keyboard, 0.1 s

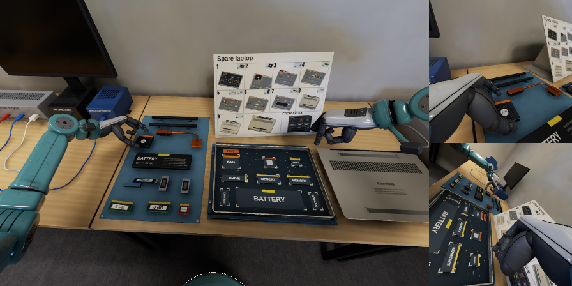R 300 387 324, -12 99 7, -84 -14 53, 0, tips 21 44 81, 18 47 124, 6 43 75. L -275 491 432, 69 72 -10, -14 0 -99, 43, tips 15 -7 124, 15 -87 125, 6 -44 74. Base. Camera 530, 0 77 63, 100 0 0

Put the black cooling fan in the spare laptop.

L> f5
